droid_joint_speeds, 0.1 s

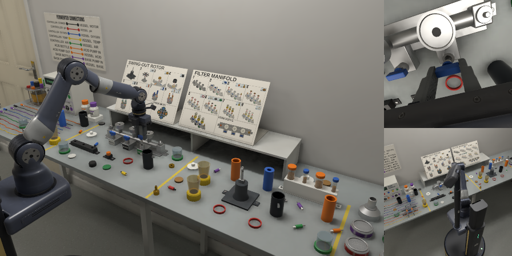R joints 17 45 70 0 65 -17, 564 -152 104, 0 0 -100, 1 -100 0, 37. Torso joints 511. Base. Camera -536 -1184 853, 75 50 -43, 55 -84 -1

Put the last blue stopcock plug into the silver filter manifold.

[0.00, 0.06, 0.04, 0.00, -0.08, 0.09, 0.74, 0.000, 0.000, 0.000, 0.00]
